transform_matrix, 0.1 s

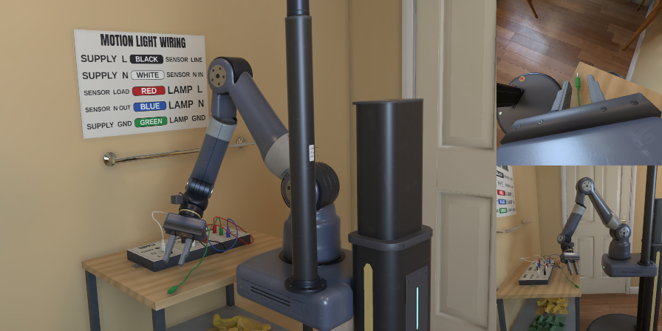R 362 211 83, -27 61 -74, 79 59 20, 33. Base. Camera -751 886 516, 75 -64 -15, -65 -76 -4
matrix: -0.558 0.785 -0.268 0.362 0.531 0.587 0.611 0.211 0.637 0.199 -0.744 0.083; gripper: 0.033
base: 0.000 0.000 0.000

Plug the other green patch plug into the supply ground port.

matrix: -0.428 0.856 -0.289 0.357 0.609 0.510 0.608 0.220 0.668 0.084 -0.740 0.072
